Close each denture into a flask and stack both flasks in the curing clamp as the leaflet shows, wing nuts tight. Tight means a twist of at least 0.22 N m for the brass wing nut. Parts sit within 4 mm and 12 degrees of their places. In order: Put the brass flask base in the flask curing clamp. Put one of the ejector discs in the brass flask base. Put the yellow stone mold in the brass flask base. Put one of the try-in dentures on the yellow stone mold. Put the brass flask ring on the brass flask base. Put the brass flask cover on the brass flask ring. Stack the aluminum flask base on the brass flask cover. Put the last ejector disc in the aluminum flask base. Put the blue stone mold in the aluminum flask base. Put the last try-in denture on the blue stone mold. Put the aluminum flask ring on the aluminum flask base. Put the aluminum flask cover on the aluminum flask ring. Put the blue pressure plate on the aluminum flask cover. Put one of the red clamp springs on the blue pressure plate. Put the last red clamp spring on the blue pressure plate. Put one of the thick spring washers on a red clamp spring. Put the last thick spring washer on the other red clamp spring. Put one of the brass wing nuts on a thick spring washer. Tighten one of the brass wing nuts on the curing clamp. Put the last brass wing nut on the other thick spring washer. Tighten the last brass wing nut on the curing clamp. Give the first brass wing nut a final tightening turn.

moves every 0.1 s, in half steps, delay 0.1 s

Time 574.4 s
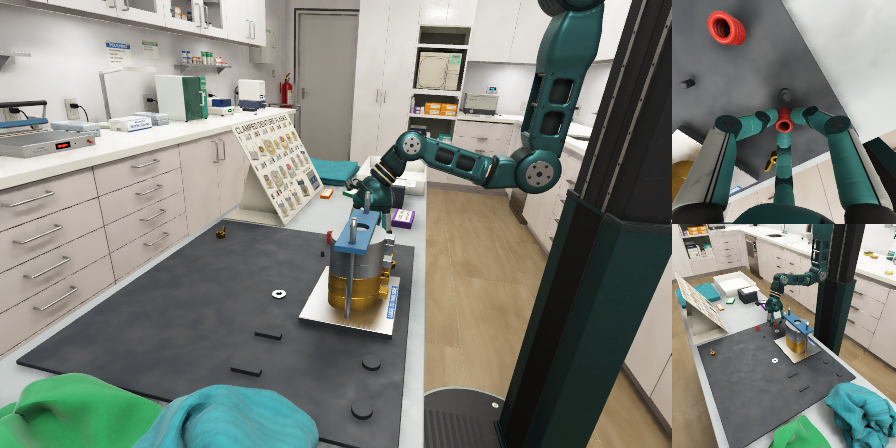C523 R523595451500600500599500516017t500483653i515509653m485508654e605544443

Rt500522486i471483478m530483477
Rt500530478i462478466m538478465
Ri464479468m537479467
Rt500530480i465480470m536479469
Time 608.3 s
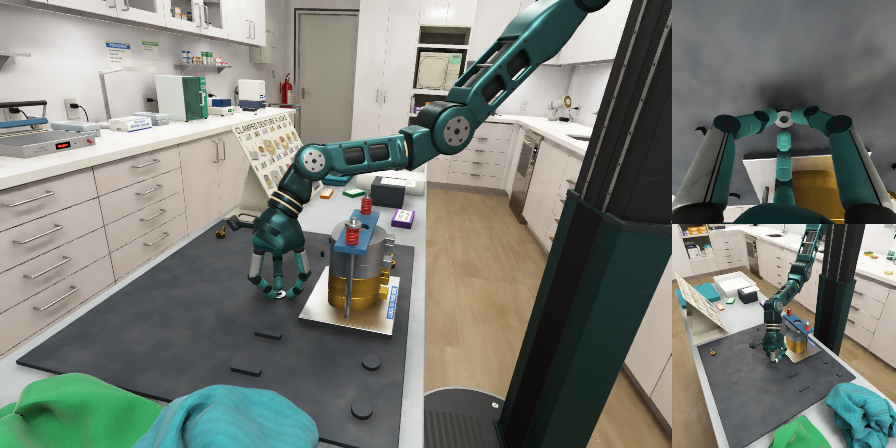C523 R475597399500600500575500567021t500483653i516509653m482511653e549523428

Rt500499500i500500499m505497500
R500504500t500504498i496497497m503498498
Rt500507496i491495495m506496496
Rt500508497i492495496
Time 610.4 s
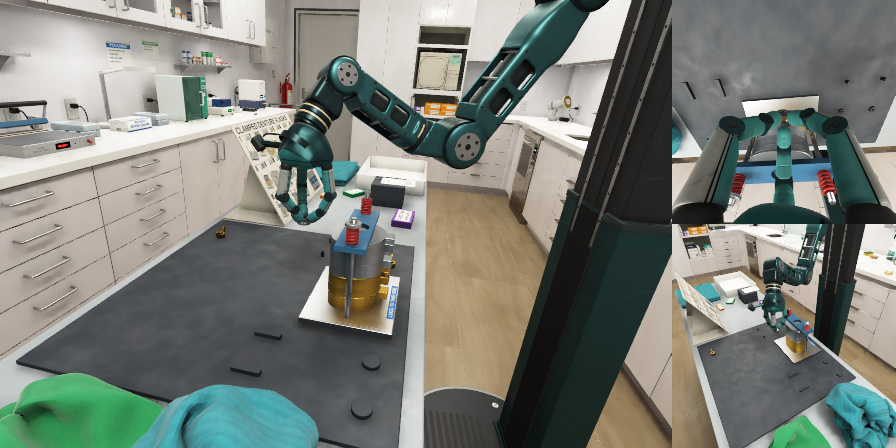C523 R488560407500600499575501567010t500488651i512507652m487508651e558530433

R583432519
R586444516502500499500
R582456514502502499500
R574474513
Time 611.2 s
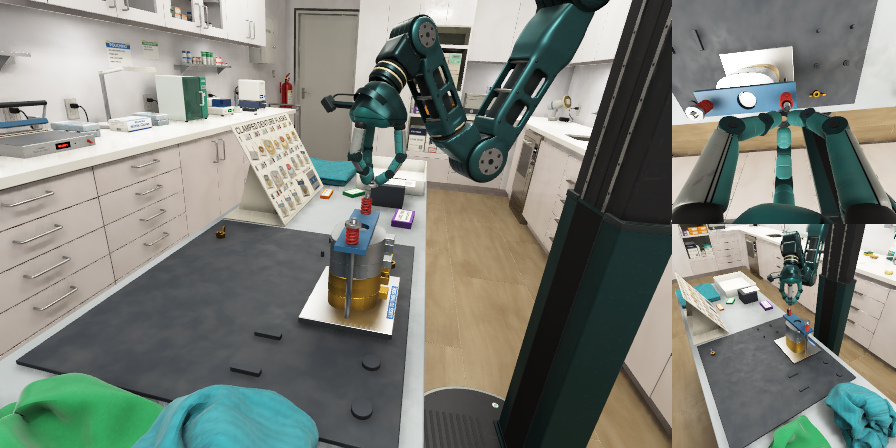C523 R517544413499600500575501566010t500488651i512507652m487507651e571537435

Rt500502499i496498498m503498498
hold
hold
R498500501
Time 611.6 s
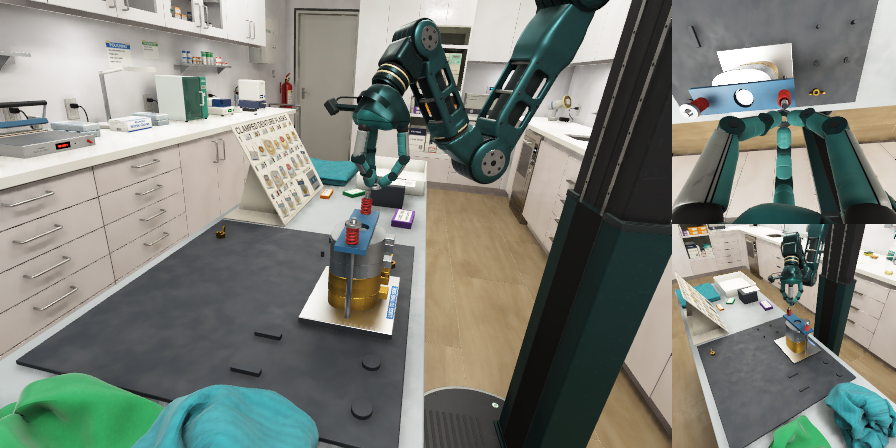C523 R518545413500600499575501566010t500488651i512507652m487508651e573538436

R494502505
R492502506500502500500
R492504506
R492504506
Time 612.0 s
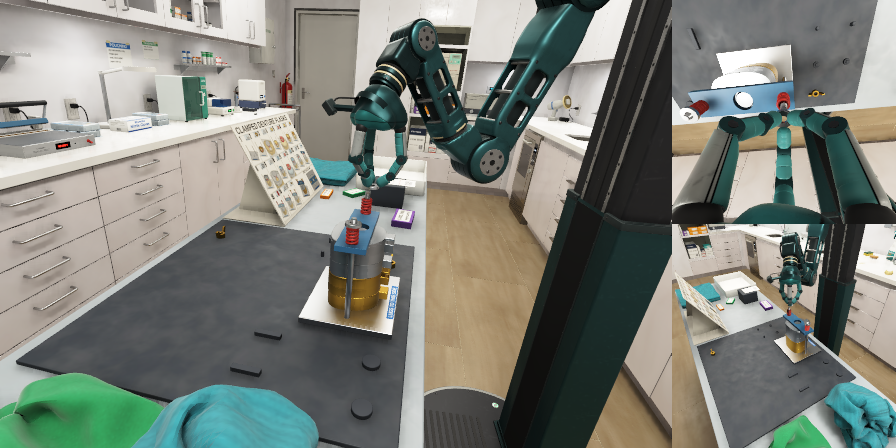C523 R517546414500600499576501565010t500488651i512507652m487508651e572538436

R494504505
R495504504
R497508502
R500510500
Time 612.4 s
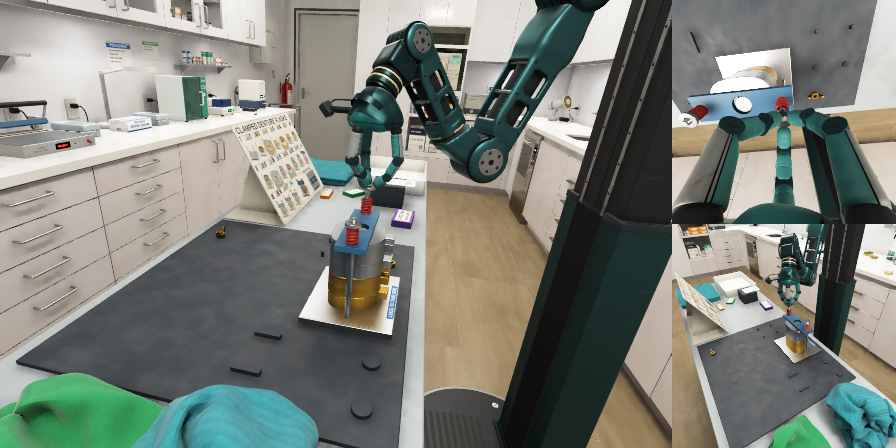C523 R515547415500600499576501565010t500488651i512507652m487508651e572538436

R500510500
R500510500
R500512500
R500514500
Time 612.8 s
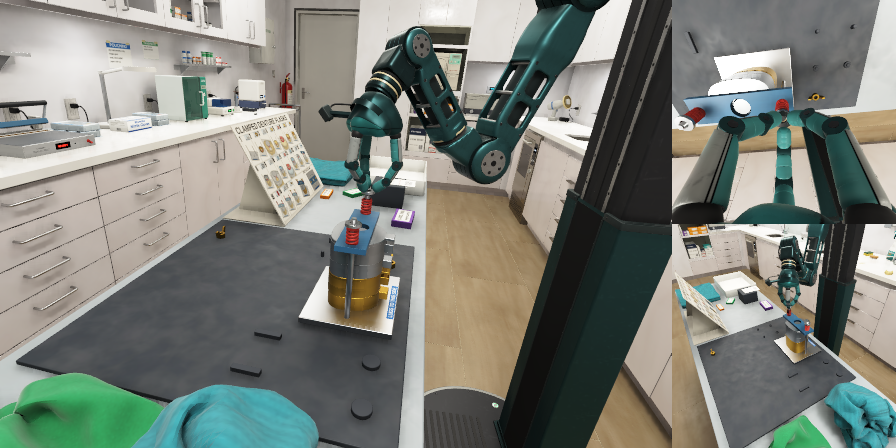C523 R515549415500600499576501565010t500488651i512507652m487508651e574538437

R500512500
R500510500m503498499
R500510500
R501510502
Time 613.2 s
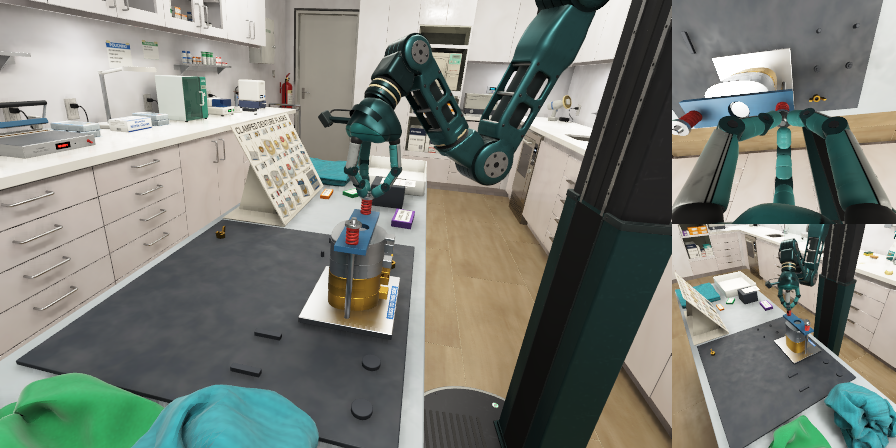C523 R515551415499600499576501565010t500488651i512507651m487508651e575539437

Ri496497498m504498498
R500500500t500503498i495497497m505497497
Rt500504498
hold
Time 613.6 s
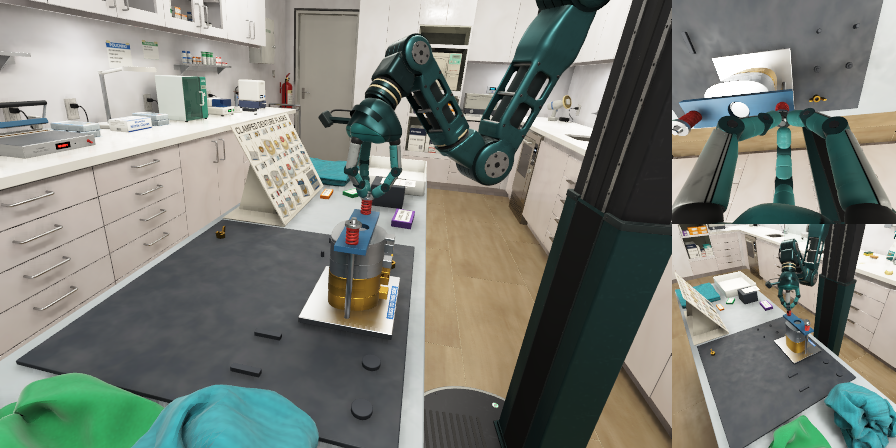C523 R515551415499600499576501565011t500487651i511507651m487508651e576539437

hold
hold
hold
Rt500504499
Rt500500499i498499499m502499499
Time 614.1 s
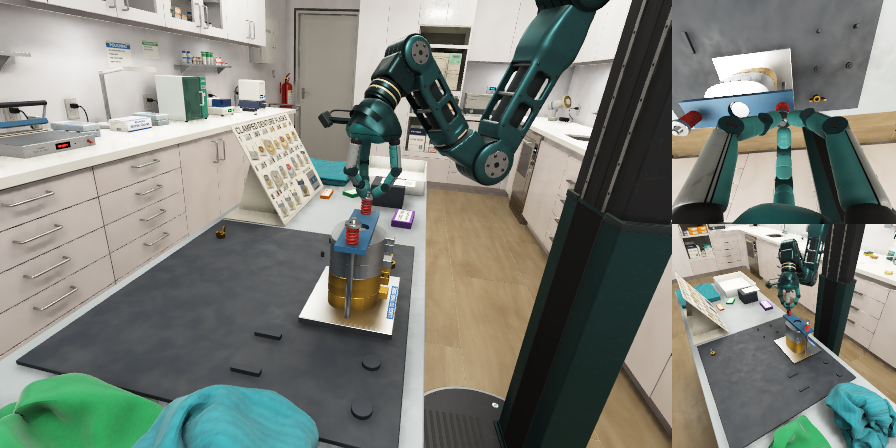C523 R515551415500600499576501565011t500487651i512507651m487508651e575539437

Rt500495501i504502501m497501501
Rt500491501i507504501m495503501
Rt500491502i508504502m494504502
Rt500492501i505503501
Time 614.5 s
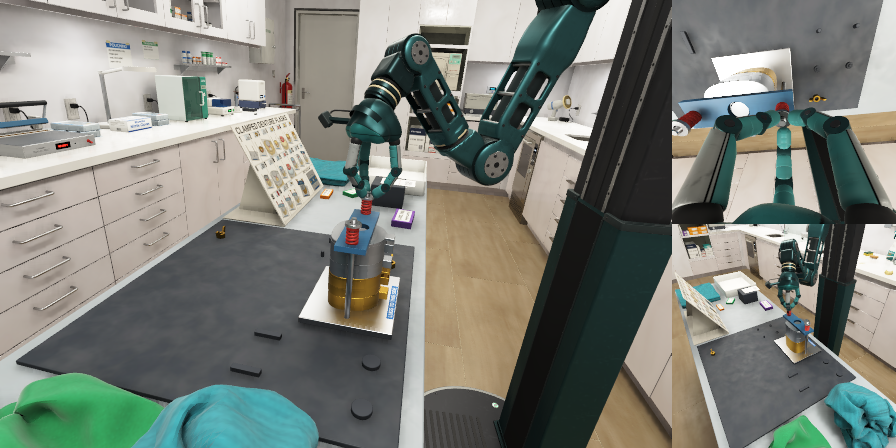C523 R515551415500600499576501565016t500484651i514508652m485508651e575539437

R500500500t500497500
Rt500499500m499500500
Rt500501500
hold
Rt500501500
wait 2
R501486502
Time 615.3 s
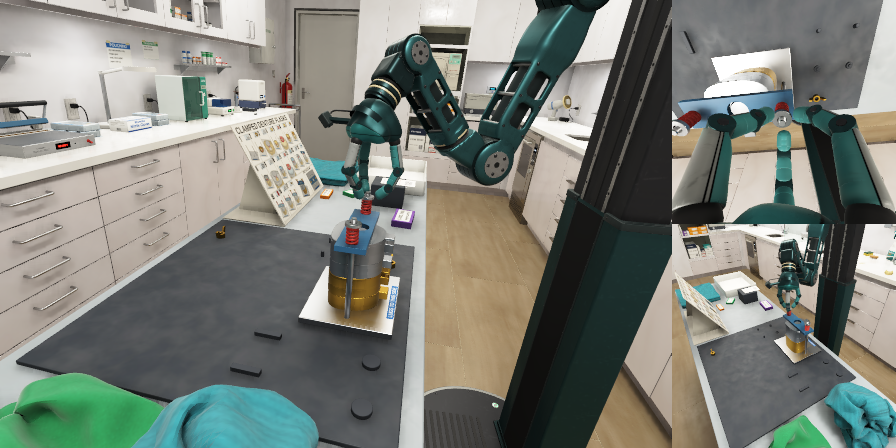C523 R515551415500600499576501565027t500478652i519511653m481511653e576539437

R502474506498500501500
R505468513497498502500
R512472521t500497500i502501500m498501500
R519484531i503502500m497502500
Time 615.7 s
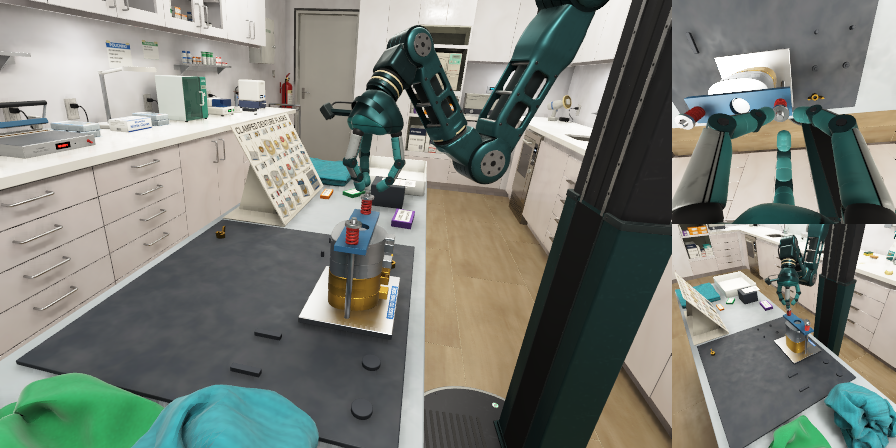C523 R516547416499600498576502565027t500478652i519511653m481511653e574538437

R528502539
R535520544502500499500
R536536546
R535554544
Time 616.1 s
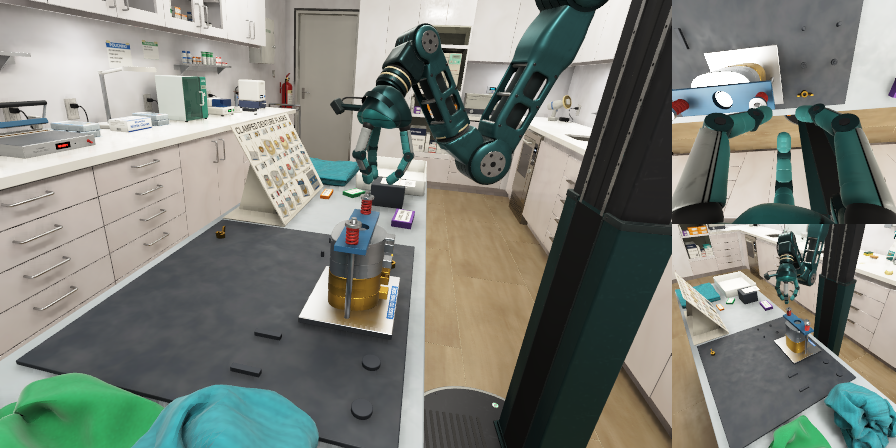C523 R521547424499600498575502566033t500475652i522512653m478513653e577540441

R535568538500500497500
R533584532
R530594525499500498500
R527598515497498500500
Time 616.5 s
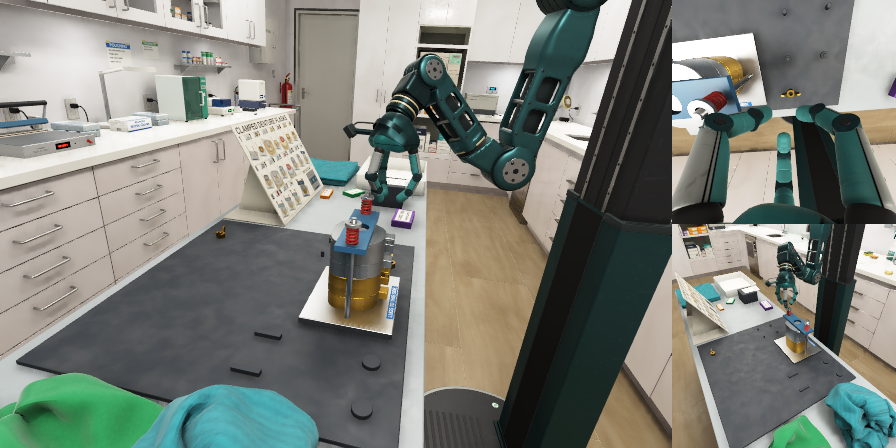C523 R528560432500600498575501566034t500475652i522513653m478513653e594543444

R521594507498494501500
R514584499501488502500
R508570491504486502500
R504552492506488501500
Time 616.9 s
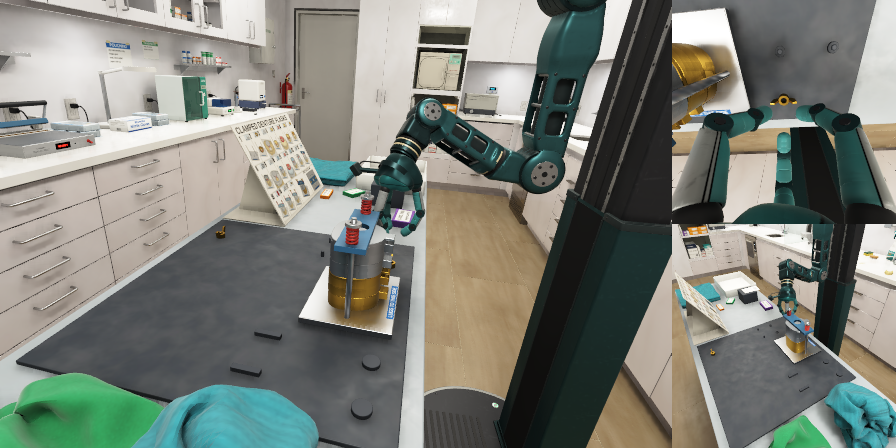C523 R533580434500600497572502569034t500475652i522513653m478513653e607544443

R502534496503490500500
R500516497
hold
hold
